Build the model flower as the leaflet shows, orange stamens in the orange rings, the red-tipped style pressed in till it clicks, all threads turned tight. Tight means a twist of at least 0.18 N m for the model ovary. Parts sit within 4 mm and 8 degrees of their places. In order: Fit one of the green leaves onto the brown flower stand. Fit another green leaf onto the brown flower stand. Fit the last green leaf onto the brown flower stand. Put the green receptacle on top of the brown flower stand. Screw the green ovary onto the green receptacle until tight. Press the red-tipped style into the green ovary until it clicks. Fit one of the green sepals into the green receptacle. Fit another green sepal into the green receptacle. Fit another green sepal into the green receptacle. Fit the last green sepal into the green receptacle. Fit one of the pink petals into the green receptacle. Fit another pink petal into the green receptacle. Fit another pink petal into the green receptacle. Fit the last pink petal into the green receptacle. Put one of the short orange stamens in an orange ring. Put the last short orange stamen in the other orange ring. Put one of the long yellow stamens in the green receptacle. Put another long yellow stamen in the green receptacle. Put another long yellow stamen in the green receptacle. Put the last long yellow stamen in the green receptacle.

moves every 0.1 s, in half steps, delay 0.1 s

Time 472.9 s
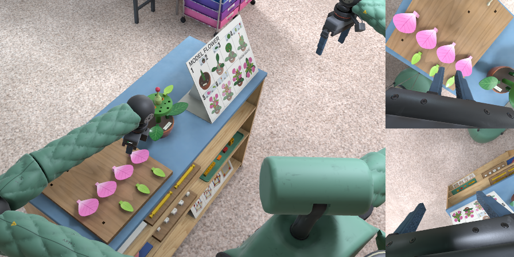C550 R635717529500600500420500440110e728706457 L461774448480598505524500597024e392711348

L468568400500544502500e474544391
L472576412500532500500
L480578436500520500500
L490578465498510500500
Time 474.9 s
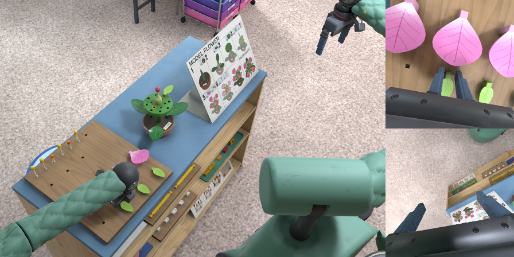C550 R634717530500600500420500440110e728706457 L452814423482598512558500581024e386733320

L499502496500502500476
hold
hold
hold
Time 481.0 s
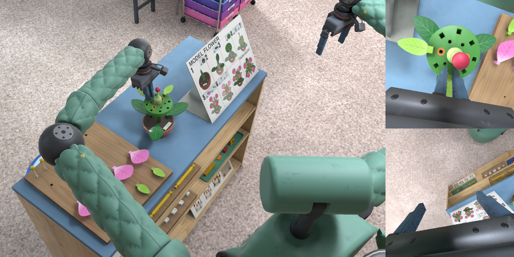C550 R635717529500600500420500440110e728706457 L474781520515598491447500415012e426710404

hold
hold
L502498498
hold
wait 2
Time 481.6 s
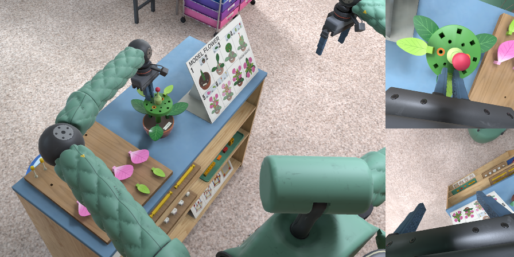C550 R635717529500600500420500440110e728706457 L474781520515598491447500415012e426710404

hold
L502498498500500500510
L502498498500500500507
hold
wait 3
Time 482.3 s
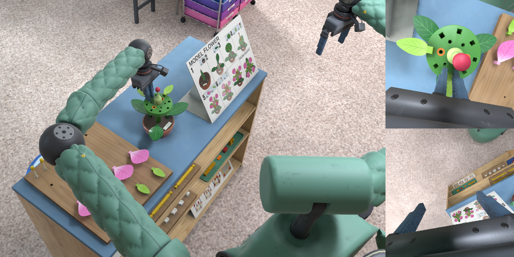C550 R635717530500600500420500440110e728706457 L474781520515598490447500415012e426710405

hold
L499496496
L499492496
L499484496
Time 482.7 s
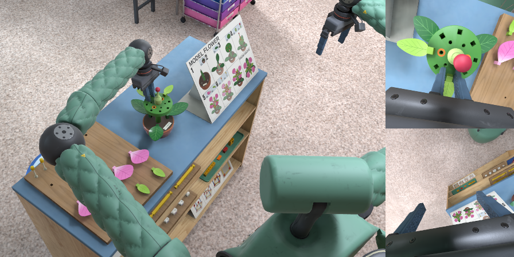C550 R635717530500600500420500440110e728706457 L474781520515598491447500415019e426710405

L499472496
L499458496e514486510
L499440496e516476509
L501420496e518470509
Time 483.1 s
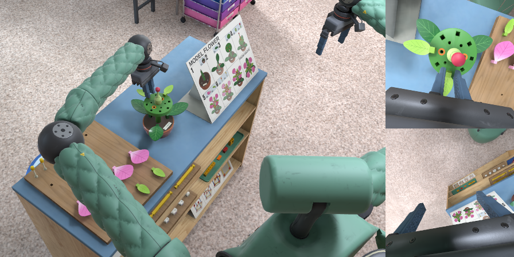C550 R634717530500600500420500440110e728706457 L474775520515598491447500415019e426708404

L499402494500500500505e517466505
L498386490e519456505
L497384472502500502500e508446488
L494396442503502506500
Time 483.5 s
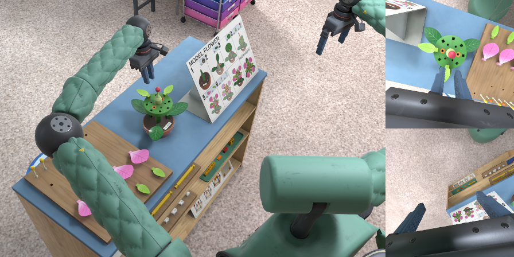C550 R635717530500600500420500440110e728706457 L474753519515598491447500415024e427698402

L490426412506502509500
L489462392508502511500
L488502386506502511500e450482424
L489544392506502511500e453500433
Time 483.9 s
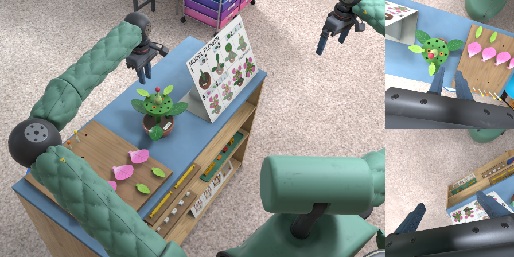C550 R635717529500600500420500440110e728706457 L472741499507600496446501416024e419686387

L491570404506502511500e457514443
L491584406506502511500e460522446
L492582412508504511500e465524451
L490584408508504513500
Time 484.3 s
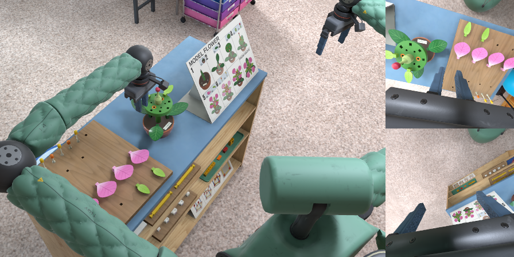C550 R635717530500600500420500440110e728706457 L470756479499600501445500417024e408686371

L490580408508502511500
L490582408506502511500
L490584410506502511500e474526460
L492580412508502511500e479524461
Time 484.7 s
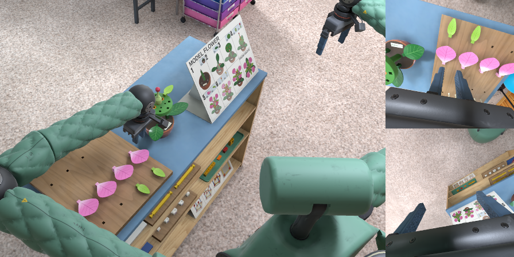C550 R635716529500600500420500440110e728706457 L468774460490599507443500418024e400692357

L493582416508502511500e477534463
L493582426505502507500e481542475
L494580444e486542488
L496574468500500502500
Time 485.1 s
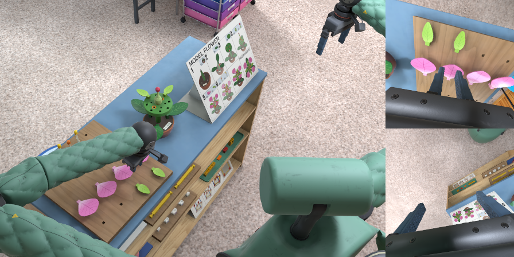C550 R635717529500600500420500440110e728706457 L466793443483598512442500419024e395698348

L498562486500500502500
L501548494
L502532498
L499520496
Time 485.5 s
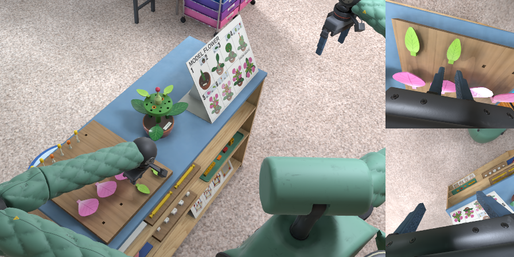C550 R634717530500600500420500440110e728706457 L466806441483598512442500419024e393706349

L499510496
L499504496
L500500498
hold
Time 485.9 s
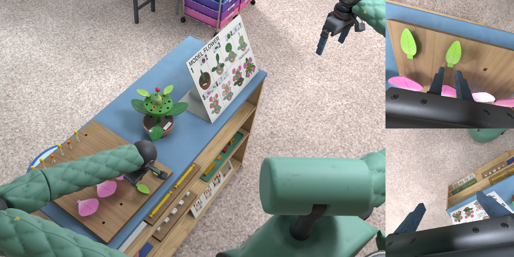C550 R635717529500600500420500440110e728706457 L466808441483598513442500419024e393708349

hold
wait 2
L497496496
hold
hold
